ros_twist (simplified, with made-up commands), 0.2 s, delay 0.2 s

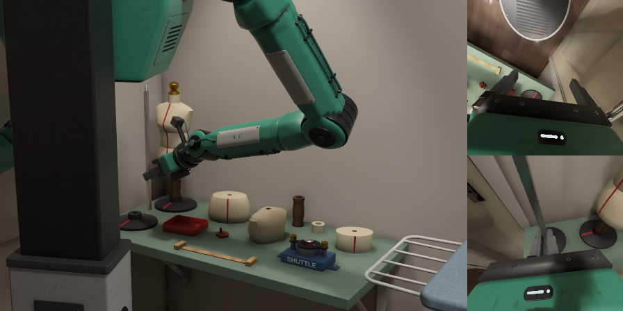R 514 47 148, 35 79 -50, 91 -40 0, 9. L 297 135 199, 0 0 -100, 0 100 0, 110. Base. Camera -1189 -468 659, 95 16 -25, 17 -99 1

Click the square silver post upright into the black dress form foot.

right_twist: {linear: {x: 0.037, y: 0.077, z: -0.021}, angular: {x: 0.00, y: 0.00, z: 0.00}}
right_gripper: {position: 0.000}
left_twist: {linear: {x: 0.001, y: 0.004, z: -0.001}, angular: {x: 0.00, y: 0.00, z: 0.00}}
left_gripper: {position: 0.110}
cmd_vel: {linear: {x: 0.000, y: 0.000}, angular: {z: 0.00}}
